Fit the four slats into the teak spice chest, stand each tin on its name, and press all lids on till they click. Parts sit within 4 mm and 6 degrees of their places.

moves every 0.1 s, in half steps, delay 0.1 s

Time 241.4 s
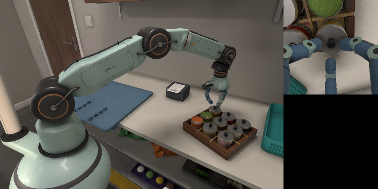C530 R582625437502600500506500600031t500477646i520511646m479512647e503538406

hold
R496498504
R474490516
R449482531
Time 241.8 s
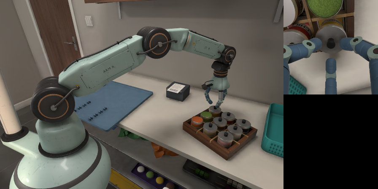C530 R581625437501600499506500600032t500476646i521512647m479512647e503537406

R425480545
R410486553
R406492555500498502500
R408496555
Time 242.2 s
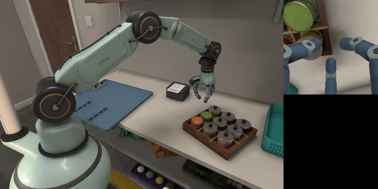C530 R566621446502600499506500600032t500476646i521512647m479512647e494524410

R406498555
R406498555
R406498557
R406500557
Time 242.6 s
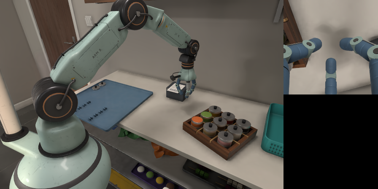C530 R546621458502600499505501600032t500476646i521512647m479512647e483514416

R406500557
R406500557
R408500555
R408498555
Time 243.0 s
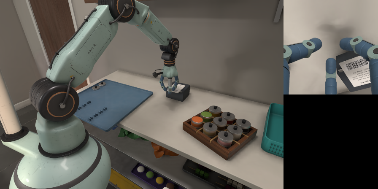C530 R525621471501600499505501600032t500476646i521512647m479512647e472508422

R406500555502498502500
R406500555
R408500555
R408500555
